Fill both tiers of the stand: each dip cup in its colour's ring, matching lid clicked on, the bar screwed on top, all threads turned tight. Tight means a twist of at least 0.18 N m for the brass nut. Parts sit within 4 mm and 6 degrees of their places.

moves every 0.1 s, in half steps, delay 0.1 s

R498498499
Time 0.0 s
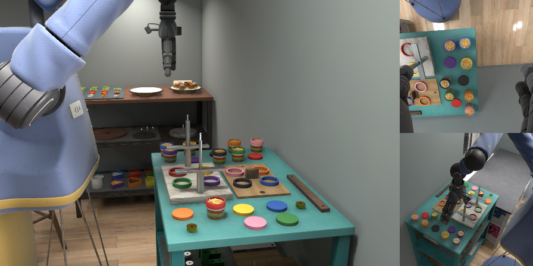C516 R470545632499600501495499600152t500408677i515590678m485590678e483441522

B497504502
B489514505
B480527510
B473535513
B471537514
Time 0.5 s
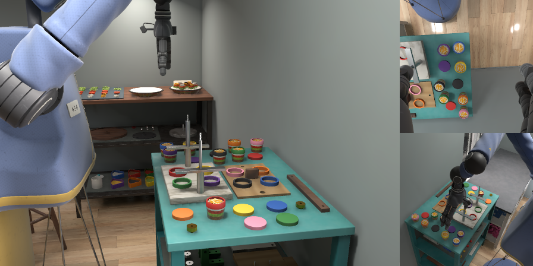C516 R460545644499600501493499600152t500408677i515590678m485590678e475441535

B475533513
B483523509
hold
hold
hold
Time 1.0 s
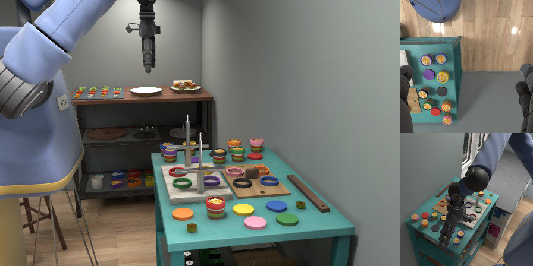C516 R449545656499600500490500600152t500408677i515590678m485590678e468441545

hold
hold
hold
hold
hold
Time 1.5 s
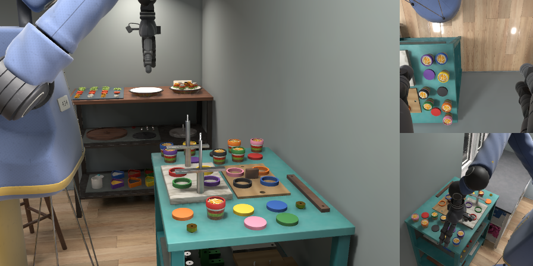C516 R449545656499600500490500600152t500408677i515590678m485590678e467441546

hold
hold
R498480499t500505500i500495500m500495500
R503462497t500512500i500488500m500488500
R529462482500496500500t500511500i500489500m500489500
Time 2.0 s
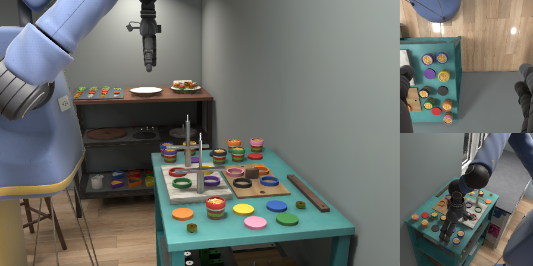C516 R450541656499600501490499600147t500414677i515584679m485584679e466439545

R560476466500490500500t500510499i500490499m500490499
R583500454500486500500t500507499i500490499m500490499e517496449
R586524451500482500500t500506500i500489500m500489500
R578548457500480500500t500506500i500488500m500488500
R567568464499478497500t500507500i500487500m500487500
